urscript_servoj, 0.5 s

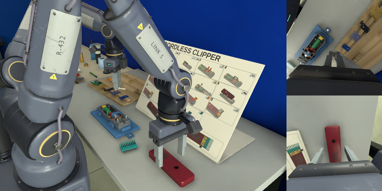R joints -14 18 -31 124 -17 37 89, 348 -298 40, 0 0 -100, -100 2 0, 68. L joints 18 38 53 109 -50 70 7, 406 101 103, 0 1 -100, 79 61 0, 13. Torso joints 533. Base. Camera 17 -665 469, 50 74 -44, 82 -57 -3
servoj([-0.2373, 0.3111, -0.5475, 2.1567, -0.3010, 0.6374, 1.5456]) # right
rq_move(98) # right
servoj([0.3137, 0.6578, 0.9306, 1.8966, -0.8813, 1.2272, 0.1308]) # left
rq_move(225) # left
set_torso([0.533])
set_base([0.000, 0.000, 0.0000])

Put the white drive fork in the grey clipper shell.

servoj([-0.2380, 0.3091, -0.5476, 2.1560, -0.3012, 0.6398, 1.5455]) # right
servoj([0.1195, 0.7714, 0.9865, 1.9215, -0.9234, 1.2571, 0.0331]) # left
rq_move(237) # left
set_base([0.000, 0.000, 0.0004])
